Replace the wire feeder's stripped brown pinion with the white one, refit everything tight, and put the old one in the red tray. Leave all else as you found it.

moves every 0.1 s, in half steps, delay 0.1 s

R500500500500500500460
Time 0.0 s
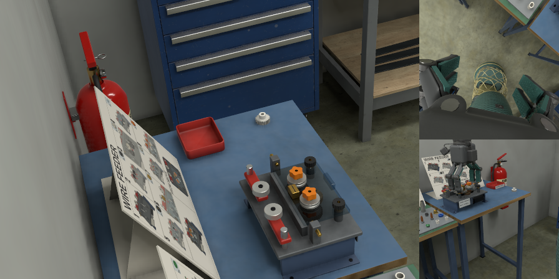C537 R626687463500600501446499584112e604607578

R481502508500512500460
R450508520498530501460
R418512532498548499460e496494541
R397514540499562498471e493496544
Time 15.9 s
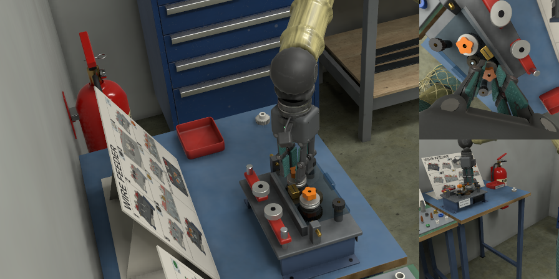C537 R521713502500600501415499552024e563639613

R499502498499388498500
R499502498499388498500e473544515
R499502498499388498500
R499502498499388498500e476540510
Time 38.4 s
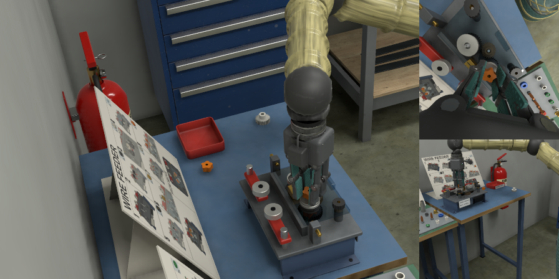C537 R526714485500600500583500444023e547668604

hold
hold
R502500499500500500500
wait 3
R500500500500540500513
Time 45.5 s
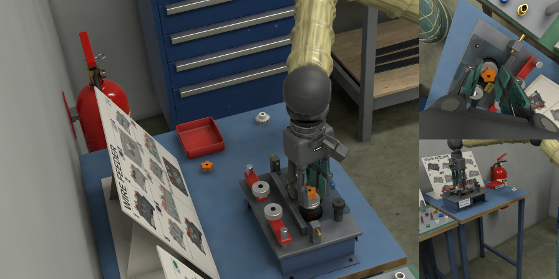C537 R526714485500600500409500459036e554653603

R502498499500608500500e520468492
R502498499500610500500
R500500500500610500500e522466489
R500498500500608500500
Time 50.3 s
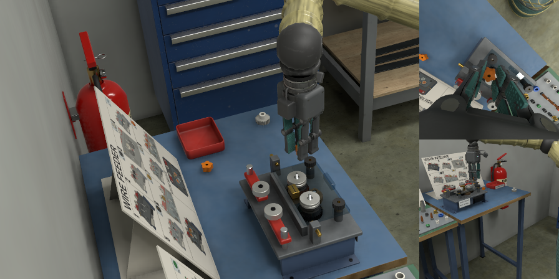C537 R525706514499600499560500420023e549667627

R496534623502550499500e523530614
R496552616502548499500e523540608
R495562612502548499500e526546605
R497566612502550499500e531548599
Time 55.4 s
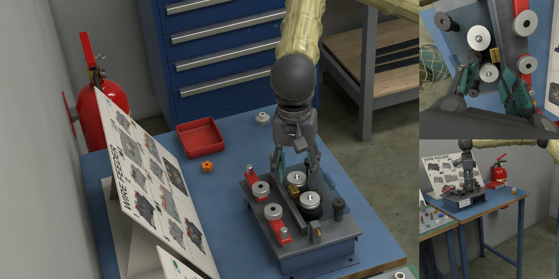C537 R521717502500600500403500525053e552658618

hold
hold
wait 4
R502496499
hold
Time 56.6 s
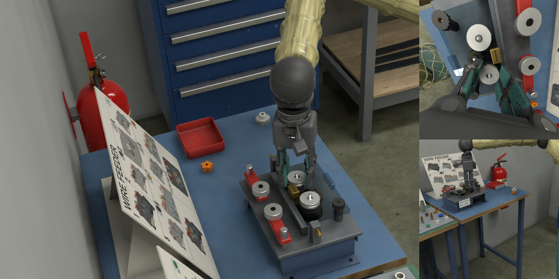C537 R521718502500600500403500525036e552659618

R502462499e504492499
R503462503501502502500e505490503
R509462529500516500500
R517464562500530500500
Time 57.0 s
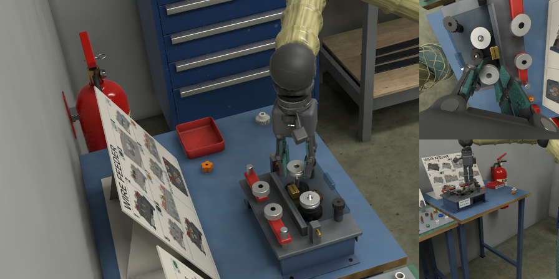C537 R521710503500600500404500527036e553657619

R526476597500542500500
R531496616502552499500e526502613
R534526617501556498500e523520616
R529556608501556498500e521530609
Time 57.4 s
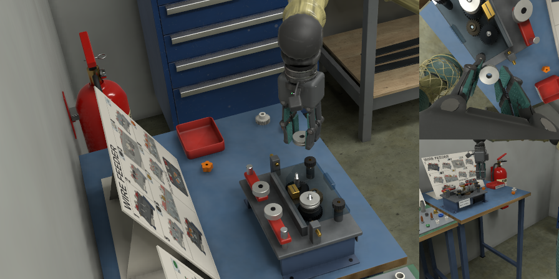C537 R527708524499600500418499557036e558654637

R523586587501556498500e514538588
R518606566501556498500e508542567
R515612548502552499500e502540547
R511600534500544500500e499534532
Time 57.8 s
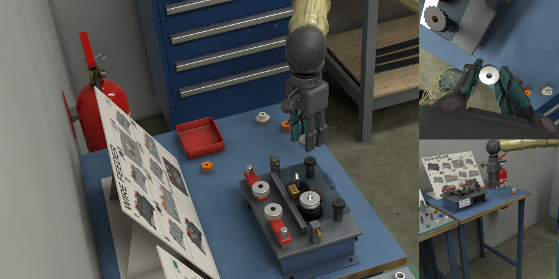C537 R532727541500600500448500586036e561662657

R508580520500536500500e497526518
R505560511500526500500e494520508
R503538503500514500500
R501520502
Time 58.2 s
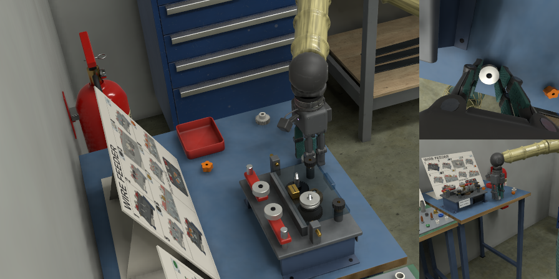C537 R533744545500600500470500595036e560668661

hold
hold
hold
R501500498
R501502498
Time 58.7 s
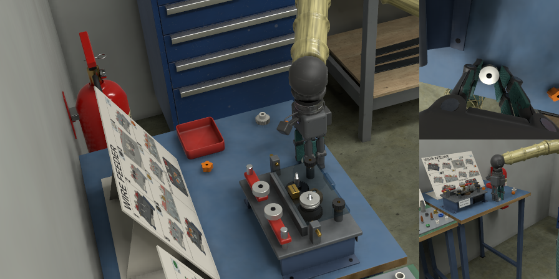C537 R533745546500600500471500596036e560669662

R502506499
R500498500
hold
hold
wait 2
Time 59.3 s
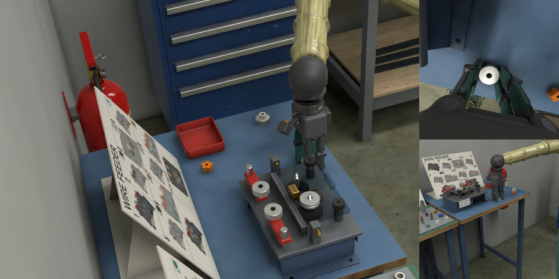C537 R533745546500600500471500596036e560669662

hold
R502500499500500500514
hold
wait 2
R501482498500506500500
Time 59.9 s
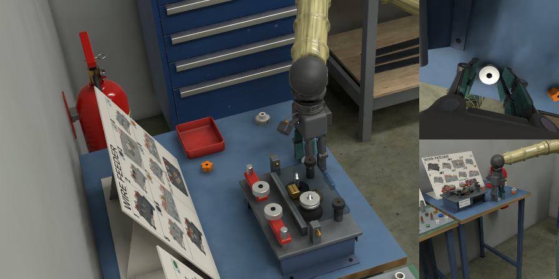C537 R533745546500600500471500596051e560669662

R501450496500514500500
R499414490500524500500e513466494
R499390482500534500503e514456483
R498380465500542500500e514440464
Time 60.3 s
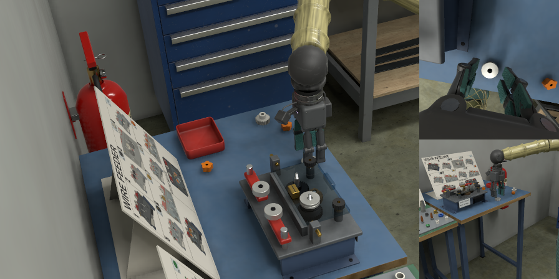C537 R533735545500600500481500598051e562665661

R496382445502544499500e511430442
R492402421502544499500e506430417
R489440395500544500500e497438394
R485472377500546500500e492448377
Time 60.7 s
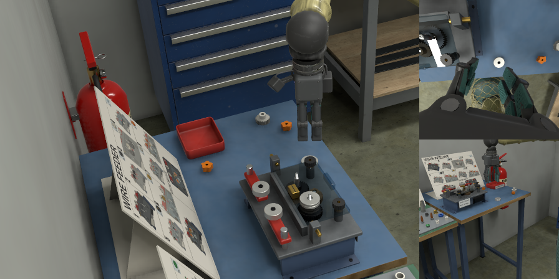C537 R532711534500600500513500599053e564651649

R485492369500546500500e491460369
R485500369500544500500e494470366
R487502368499544502500e497478367
R487510383499540502500
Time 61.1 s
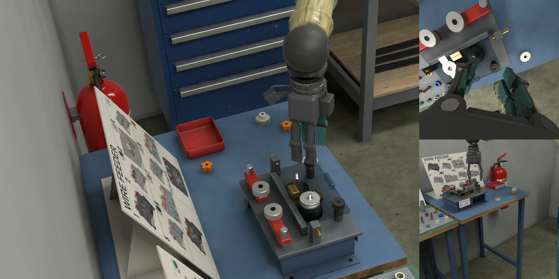C537 R528707507501600501545499589053e562642621

R490526407498534501500
R494530439498524501500
R496518472
hold
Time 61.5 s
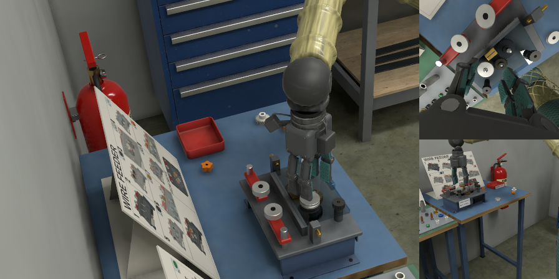C537 R526711486501600501566499575053e563640600

hold
hold
hold
R500502500
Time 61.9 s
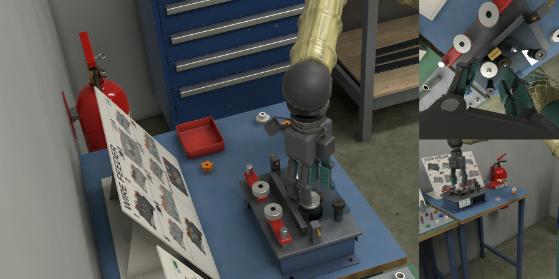C537 R526712485500600500567500574053e562640599

R500502500
hold
hold
hold
R502514499e494508500
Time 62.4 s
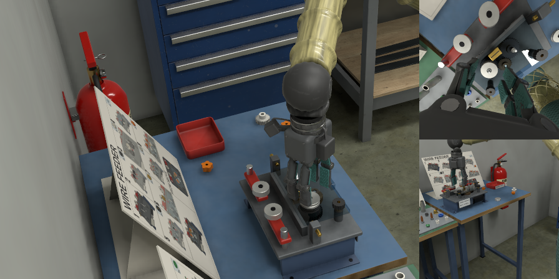C537 R526712485500600500567500575053e562640599

R501528498e491512499
R499532498500502500500e491512499
R499526498500502500470
R502514499
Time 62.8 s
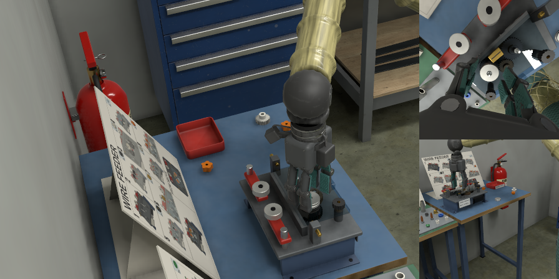C537 R526717485500600500567500574053e561642599

hold
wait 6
R502498499
hold
hold
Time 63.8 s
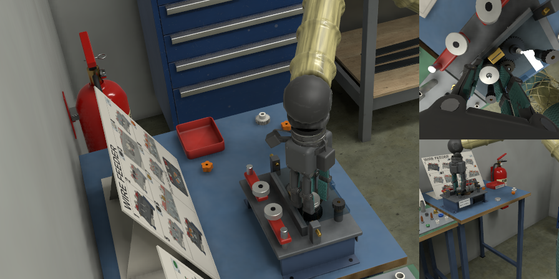C537 R526719485500600500567500574036e561642599

R502484499
R502470499
R502464499
R499462502500498500500e506492505
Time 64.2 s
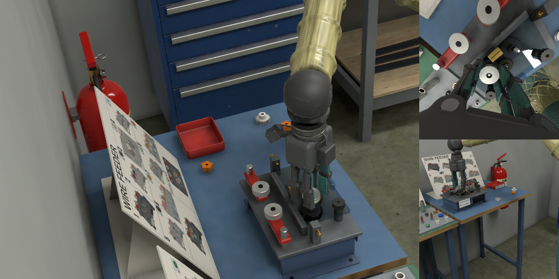C537 R526715485500600500567500574036e562641599

R486454517500494500500e503496518
R472448540500490500500e502496533
R452464569500484500500e494506556
R433486594500480500500e487520573
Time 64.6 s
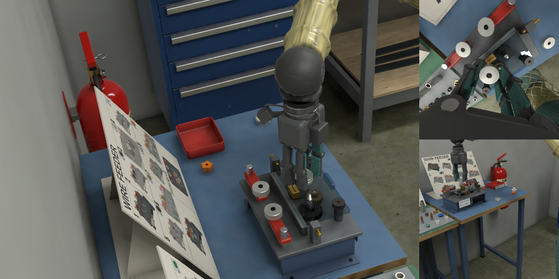C537 R522705491500600500563500578036e562640603

R422500606500480500500e485528580
R420502608500480500500e486530577
R425500609502480501500e489530574
R428506606502480501500e491530567
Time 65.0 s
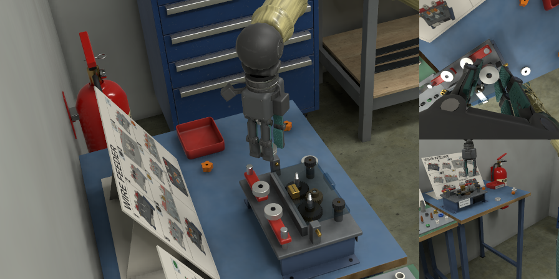C537 R505705514501600499550501587036e559645620

R431532596502478501500e489536560
R439564581502478501500e487544552
R457598559500480500500e482552543
R472616540500480500500e481554533
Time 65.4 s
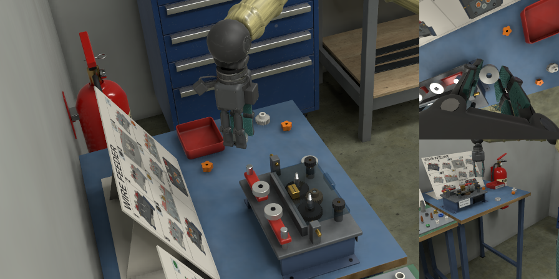C537 R491714533500600500536500593036e557653633

R484614524501482502500e481548520
R491602513501484502500e483542512
R497582505e485532507
R500562500e490522503
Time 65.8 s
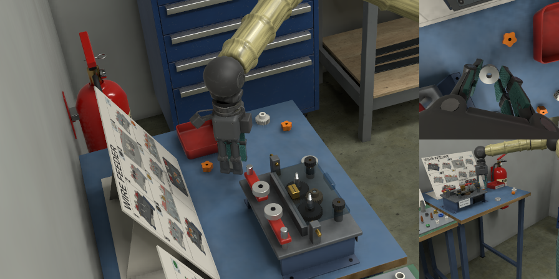C537 R488738538500600500523500597036e553664638

R502536499e494514500
R504520499500498500500
hold
R502506499
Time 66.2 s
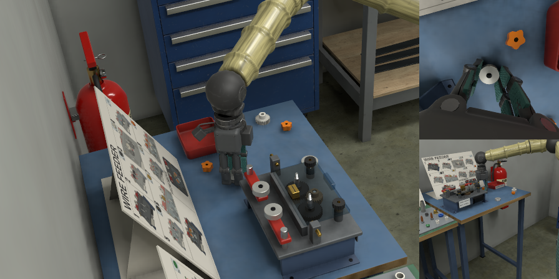C537 R488745538500600500522500597036e551667638

hold
hold
R500500500
hold
hold
hold
R502498499
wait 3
R499500498500500500514
hold
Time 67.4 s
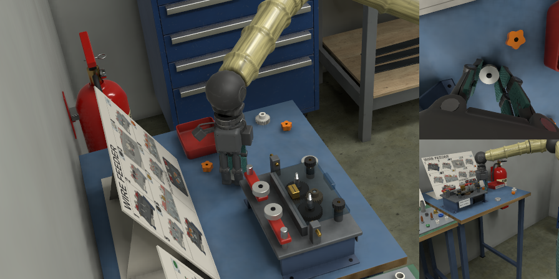C537 R488745538500600500522500597036e551667639

hold
R502498499
R502490499500500500487
R502460499500504500500
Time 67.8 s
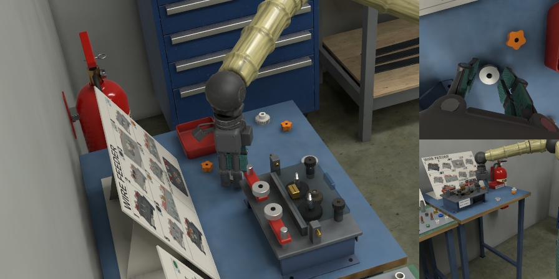C537 R488745538500600500522500597051e551667638

R506426498500512500500e513472500
R516394491500534500500e520456496
R528378483500558500500e526442490
R542374474500568500500e533432484
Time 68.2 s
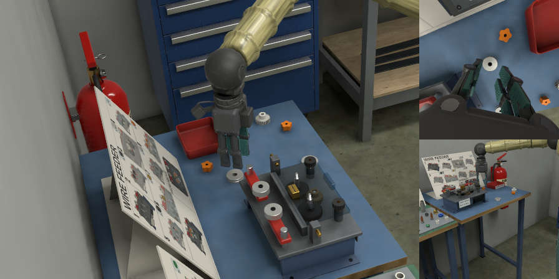C537 R490727537500600500540500592037e554661638

R558388465500570500500e536430481
R583428449500570500500e533436477
R605468434502570499500e532442474
R614492429501570498500e530446468
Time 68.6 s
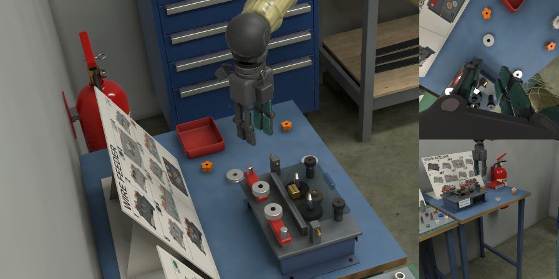C537 R505708528499600500581501559037e562647635

R611500432499566498500e531446465
R596512443498556499500e526456469
R571522457499544498500e519470473
R537518478499526498500e508486485
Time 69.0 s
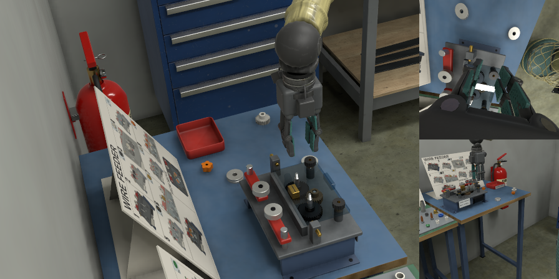C537 R527709515499600500598501518037e568635628

hold
hold
hold
hold
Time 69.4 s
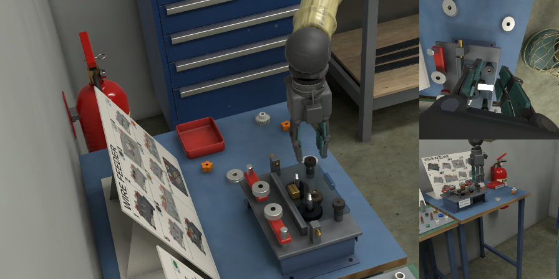C537 R529711514500600500599500510037e569634626

hold
R501500498
hold
hold
hold
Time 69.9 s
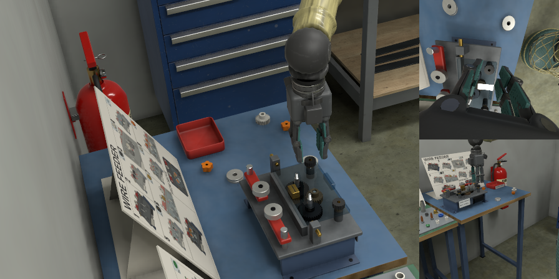C537 R529711513500600500599500510037e569634626

R500502500
R500516500
R501530498
R501534498
